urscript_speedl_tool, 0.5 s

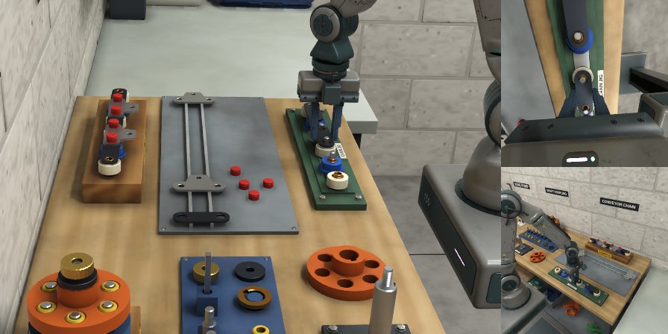R 174 654 1479, 0 100 0, 100 0 8, 29. Base. Camera 698, 2 44 90, 100 -5 0

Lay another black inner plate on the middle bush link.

speedl(in_tool([0.001, 0.000, 0.004, 0.00, 0.00, 0.00]), a=5)
rq_move(152)
set_base([0.000, 0.000, 0.000])
